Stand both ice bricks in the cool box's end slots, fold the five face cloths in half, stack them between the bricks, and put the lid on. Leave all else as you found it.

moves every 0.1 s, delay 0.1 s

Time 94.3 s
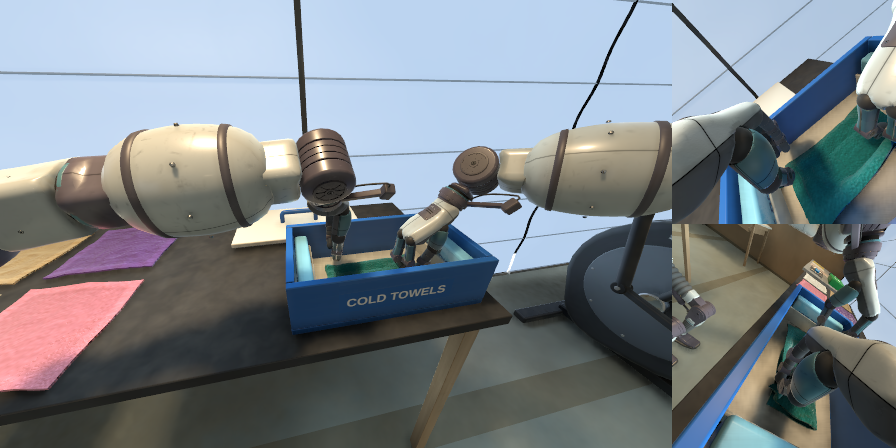C529 R548589356500600500402500480000t522556650i532566653m506569653e649516287 L501578361500600500501500400028t521466653i530418654m506417654e390531299 E489529

hold
L501501499500504500500
L502501497500508500500
L503501496500513500500
L503501494500517500500
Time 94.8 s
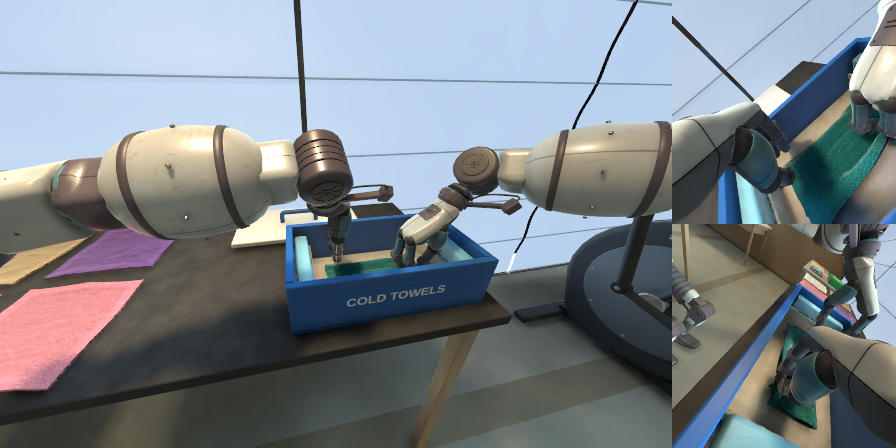C529 R548589356500600500402500480000t522556650i532566653m506569653e649516287 L501578360499600500491500400028t521466653i530418654m506417654e388532298 E489529

L503502494500519499500
L503503493500519499500e487506492
L503503493500519499500e488504492
L504503492500519500500
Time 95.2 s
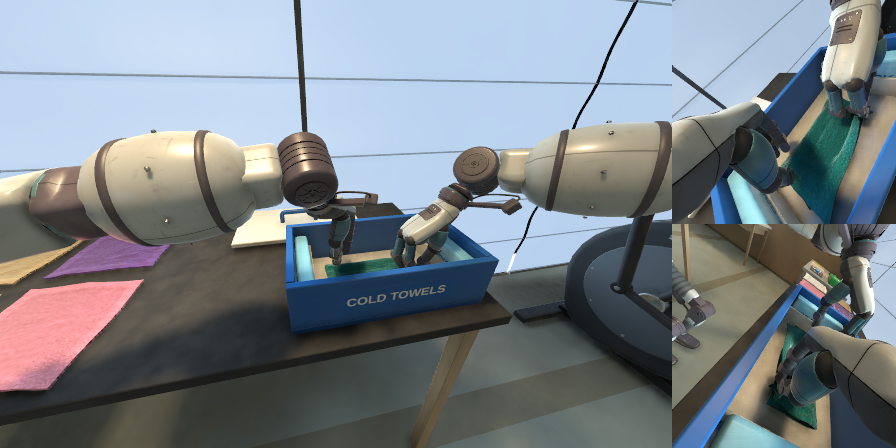C529 R548589356500600500402500480000t522556650i532566653m506569653e649516287 L503579358499600500468500405028t521466653i530418654m506417654e385534295 E489529

L503503492500519499500
L502504492499519499500
L502504492499519499500
L503504491500519500500
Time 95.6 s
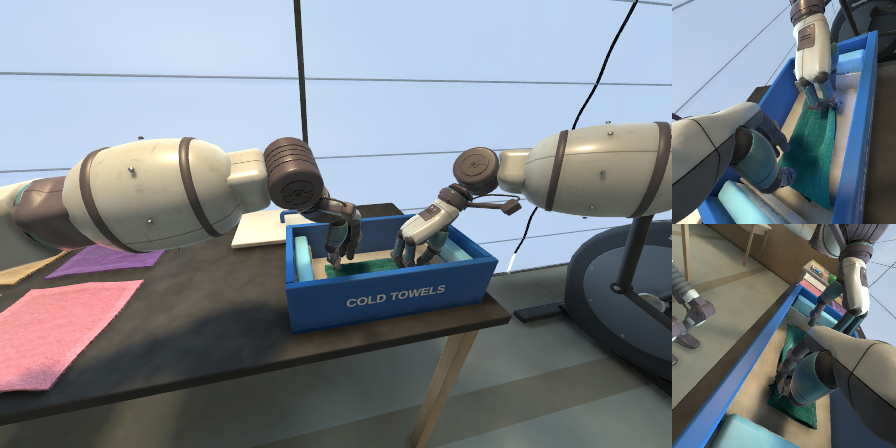C529 R548590356500600500402500480000t522556650i532566653m506569653e649516287 L504581354500600500440500420028t521466653i530418654m506417654e380538293 E489529

R500500500 L502504491500519500500
L501504491500519499500e495505496
L501504490499518499500e494506496
L501504489499518500500
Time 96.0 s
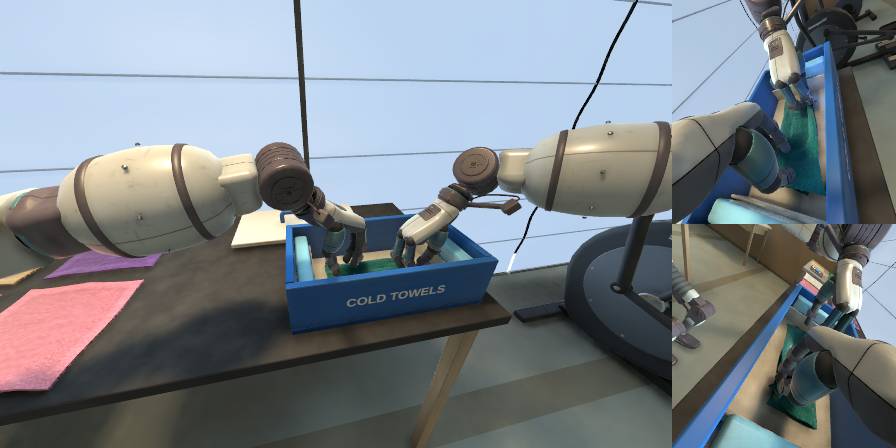C529 R548589356500600500402500480000t522556650i532566653m506569653e649516287 L505582351500600501423501436028t521466653i530418654m506417654e378540291 E489529

L501504489500519500500
L501505488500519500500
L500506488499519500500
L500507488499519500500
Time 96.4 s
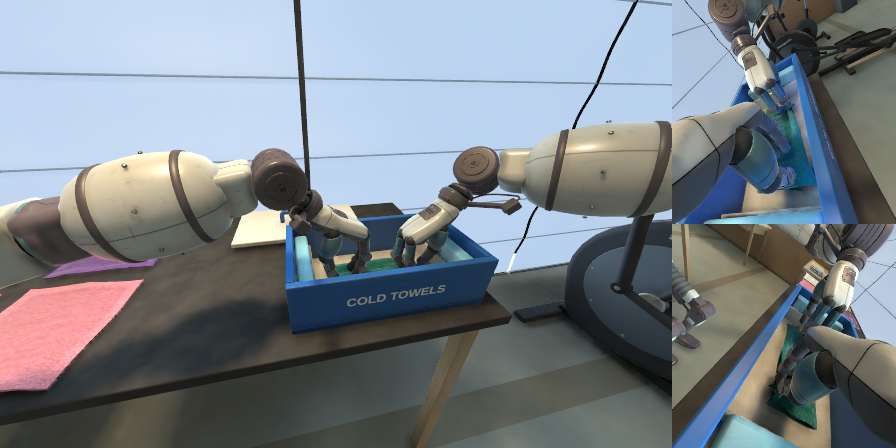C529 R548589356500600500402500480000t522556650i532566653m506569653e649516287 L505584345500600501408500462028t521466653i530418654m506417654e377545291 E489529

L501511489499517500500e500511500
L502514489500513500500
L502515491500508500500
L501514494
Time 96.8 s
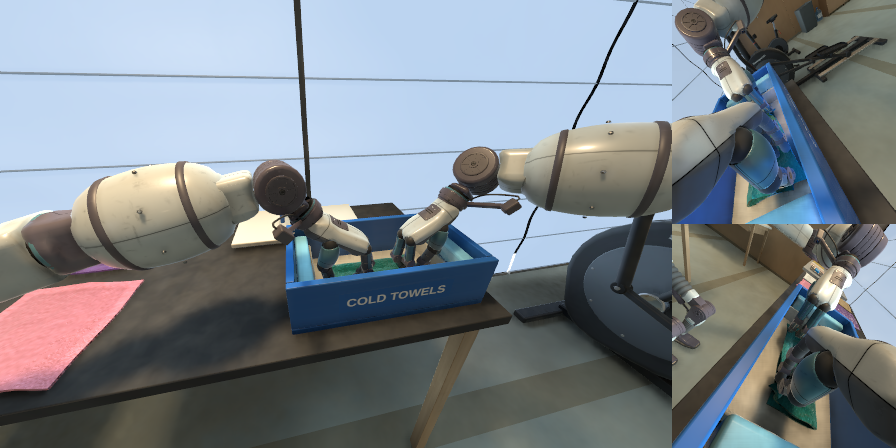C529 R548589356500600500402500480000t522556650i532566653m506569653e649516287 L505589341500600501402500479028t521466653i530418654m506417654e377549291 E489529

L500508498
hold
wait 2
L501502500
L501504499499499500500
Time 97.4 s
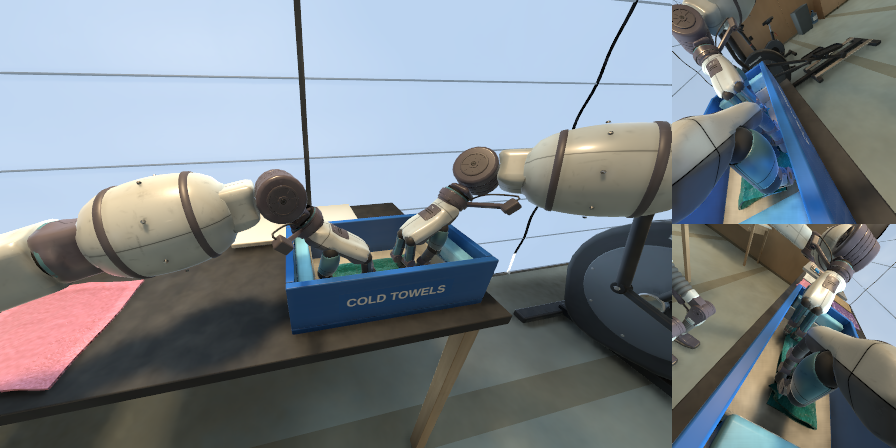C529 R548589356500600500402500480000t522556650i532566653m506569653e649516287 L506592340500600501402500481028t521466653i530418654m506417654e377551290 E489529

L501505499
L501504500
L501503500
hold
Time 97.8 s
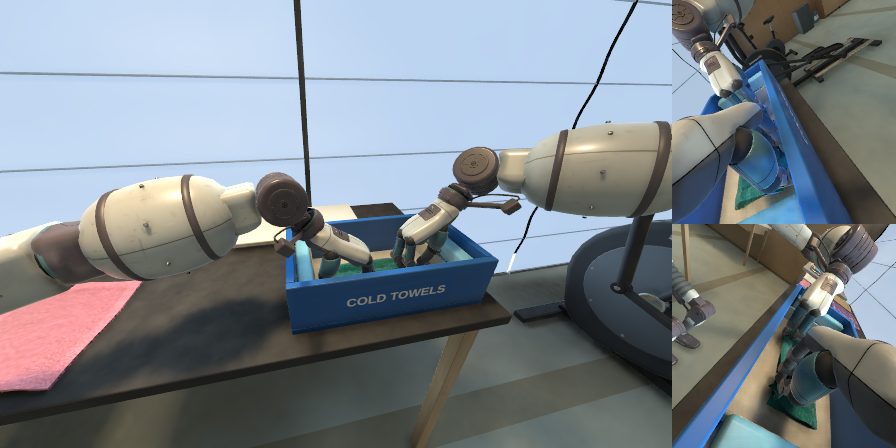C529 R548589356500600500402500480000t522556650i532566653m506569653e649516287 L506593340500600500402500480028t521466653i530418654m506418654e378552290 E489529

hold
hold
hold
L500502500
hold
L500503500m501499501
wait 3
Lm500498501
Lm500498502
L500503499
hold
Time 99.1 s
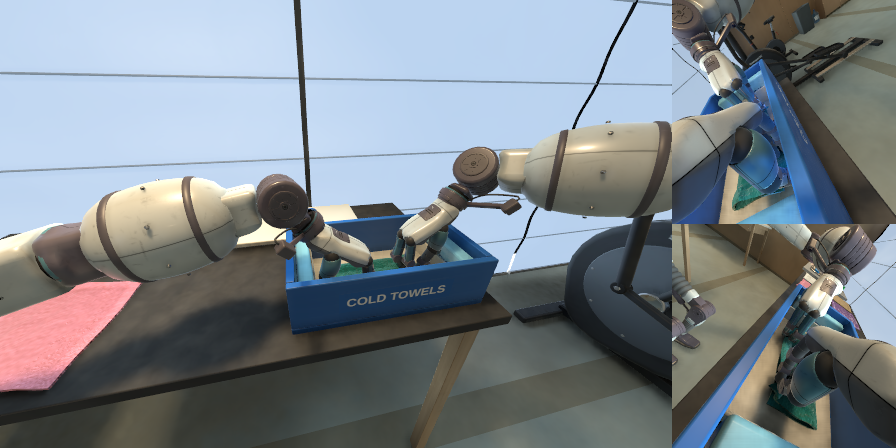C529 R548589356500600500402500480000t522556650i532566653m506569653e649516287 L506593340501600500402501479028t521466653i530418654m506419655e377552290 E489529

Lm500497501
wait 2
Lm500499500
Lt501493499i500504499m500502500
Lt501487497i500508498m500504499
Lt502481495i499511497m500506498
Lt502477492i499514495m500509497
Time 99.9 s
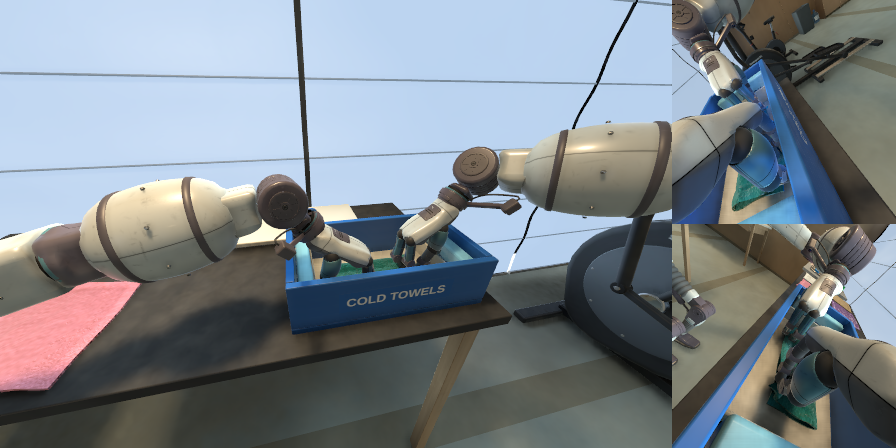C529 R548589356500600500402500480000t522556650i532566653m506569653e649516287 L506594340501600500402501480015t522457651i530424653m506420653e377553290 E489529

Lt502484494i500510497
Lt501486494i500511496m501508498
L499502501t501487495i500511497
Lt501488496m500506499
L499503500t501491497i500509497m500505499
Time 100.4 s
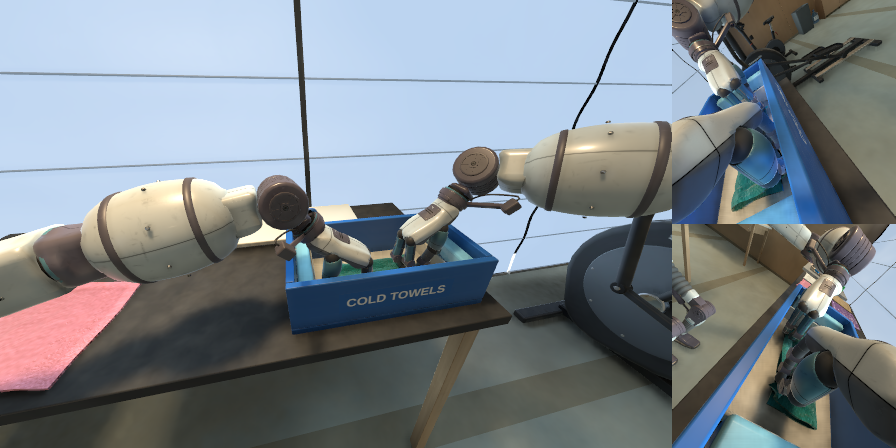C529 R548589356500600500402500480000t522556650i532566653m506569653e649516287 L506594340501600500402501480000t523447649i530428652m506426652e378553291 E489529

Lt500494499i500507498m500504500
Lt500499500i500504499m500503500
hold
Lm500503500
Lt500492498i499508498m500505499
Lt501486495i499512496m500507498
L498503501t502481492i500515494m500509497
Lt502480491i500517494m501510497
Lt502480491
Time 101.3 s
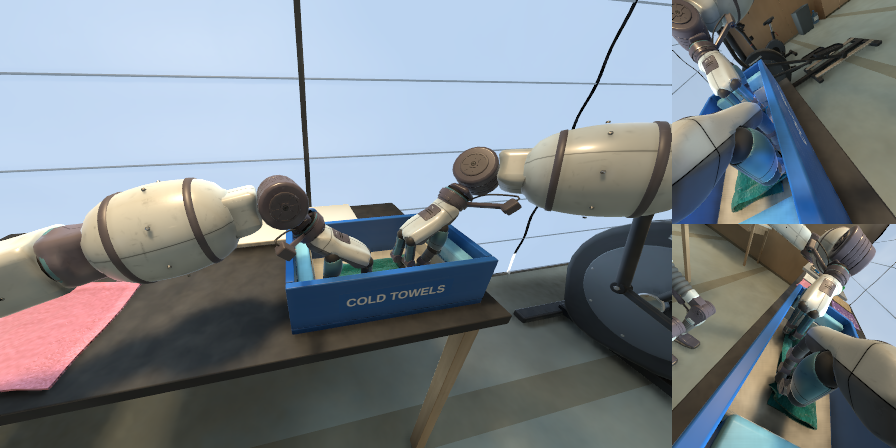C529 R548589356500600500402500480000t522556650i532566653m506569653e649516287 L506594340501600500402501480000t523446650i530429653m505428653e377553291 E489529

Lt502480491i499517493
L499502500i499515494m500508497
Li499516493
Lt504483492m500508497
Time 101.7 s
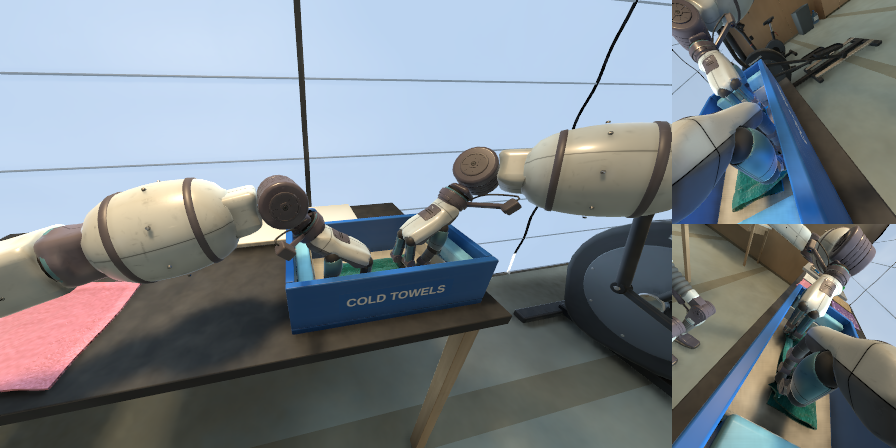C529 R548589356500600500402500480000t522556650i532566653m506569653e649516287 L506594340501600500402501480000t521442648i530432653m506431653e377553291 E489529

Lt504482492i499517493
hold
Lm501508497
hold
R500499501 L498499501t504482492
R500498501 L498496501i500518492
R499496501 L499493501m500508496
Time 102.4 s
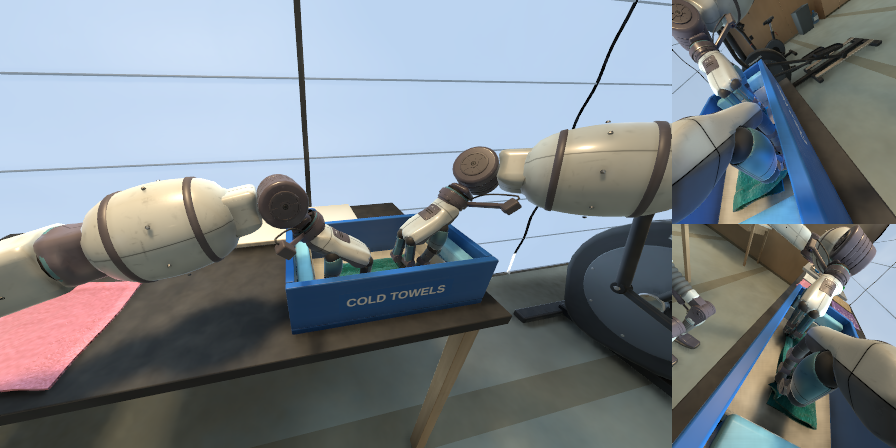C529 R548589356500600500402500480000t522556650i532566653m506569653e649516287 L506593340500600500402500480000t521442649i530431654m506432653e378552290 E489529

R500496501i497484493 L499491502m500508496
R500495502 L499489504t504482491
R500496502 L499490505i498519492
R499495502 L499491505
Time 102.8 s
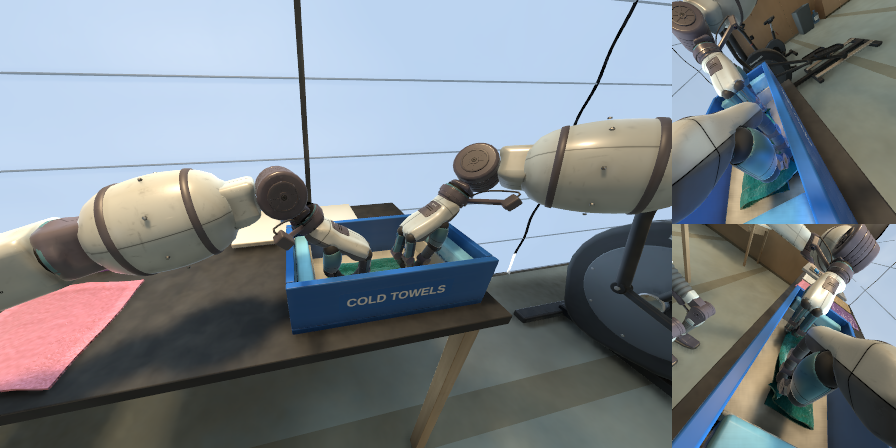C529 R548587357500600500402500480000t522556650i529567653m506568653e649515287 L506589341500600500402500480000t521441649i530431654m506437651e378551291 E489529

R500496501 L499492506t500511505i500499501m500496503
Lt501508505i501503501m500499503
L500498502t500506504
R500500500 Lt500501500i500503499m500499500
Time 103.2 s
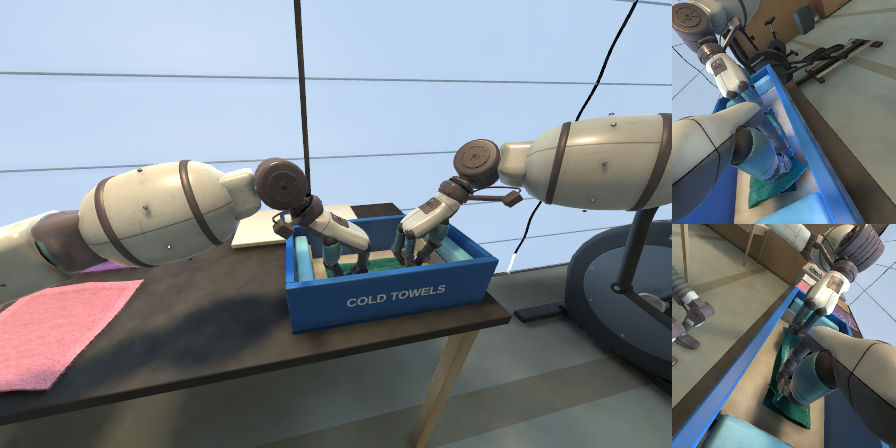C529 R548586357500600500402500480000t522556650i529567653m506568653e649514287 L505587343500600500402500480000t521449653i529432655m506435654e379550291 E489529

L500500500500499500500t501496498i500504498m500501499
L501500500500497500500t501498499i500502499m500499500
R500501500 L502500500500494499500t500503501i500499500m500497501
R500502500 L504500500501491499500t500508501i500495500m500493501
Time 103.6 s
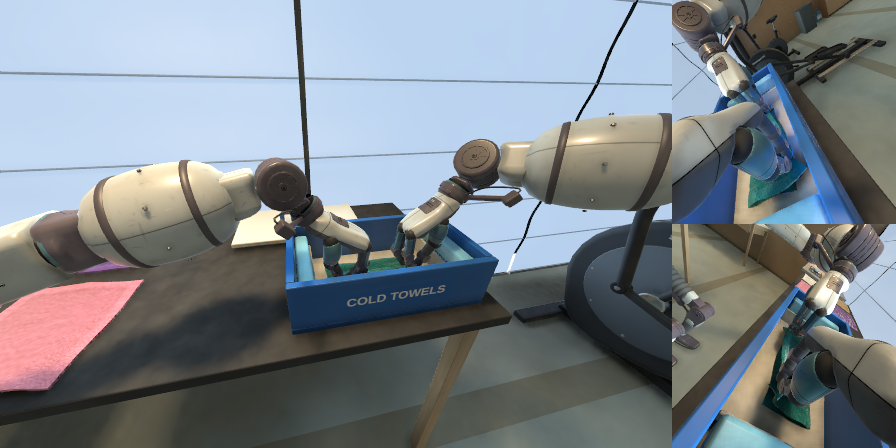C529 R548586357500600500402500480000t522556650i529567653m506568653e648514287 L506587343501600500403501476000t521449653i529433654m506434654e378550291 E489529

R499503499 L504500500501488499500t500505500i500498500m500496500
R499503499 L504500500501487499500t500506500i500495500m500495500
L504500501501487498500t500502500i500498500m500498500
R500502500 L503501500501487498500t500505500i500495500m500496500
